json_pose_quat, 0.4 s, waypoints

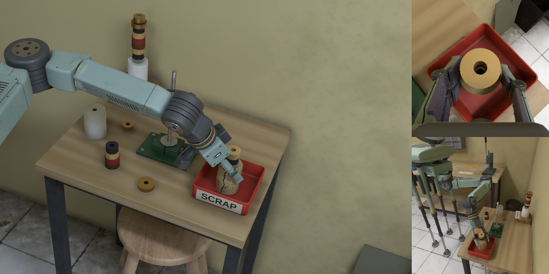R 768 -253 69, 52 -25 -82, -44 -90 -1, 55. Camera -56 -686 920, 66 41 -64, 59 -80 10
{"arm": {"position": [0.768, -0.253, 0.069], "rotation": [0.065, 0.929, -0.215, 0.294], "gripper": 0.055}}

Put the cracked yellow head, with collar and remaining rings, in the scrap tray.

{"arm": {"position": [0.768, -0.253, 0.066], "rotation": [0.065, 0.929, -0.214, 0.294], "gripper": 0.046}}
